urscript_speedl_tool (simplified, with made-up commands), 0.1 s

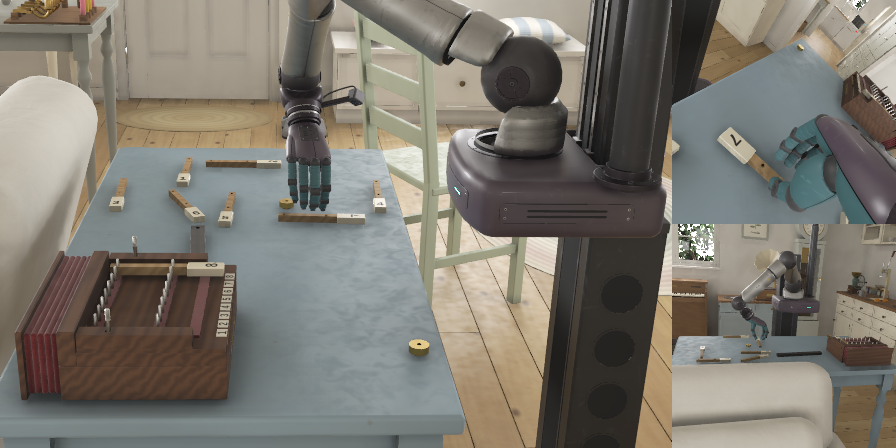R -19 612 1686, 1 100 -7, 18 -7 -98, 20, tips 15 29 124, 21 65 126, 4 64 125, -13 64 122, -28 67 109. Base. Camera 1431, 1 36 93, 100 -2 0

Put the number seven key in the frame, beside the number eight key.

speedl(in_tool([-0.002, 0.001, 0.046, 0.00, 0.00, 0.00]), a=5)
rq_move(201)
set_thumb([0.000, 0.000, 0.000])
set_index([0.000, 0.000, 0.000])
set_middle([0.000, 0.000, 0.000])
set_ring([0.000, 0.000, 0.000])
set_little([0.000, 0.000, 0.000])
set_base([0.000, 0.000, 0.00])
